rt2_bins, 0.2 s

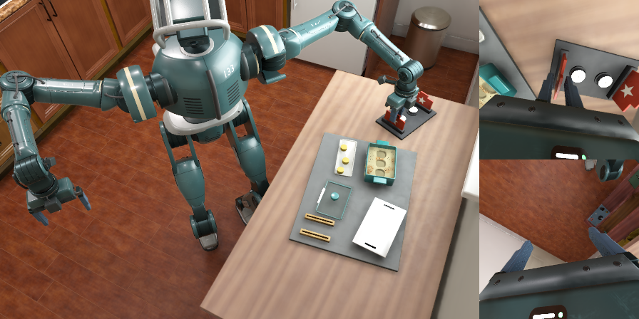R 278 -508 229, 0 0 -100, 0 100 0, 110. L 247 627 66, 0 -1 -100, -27 96 -1, 22. Base. Camera 1041 -200 1221, -59 17 -79, 37 93 -8

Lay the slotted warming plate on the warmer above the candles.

0 128 128 128 128 128 128 0 142 117 146 128 128 119 112 128 128 128
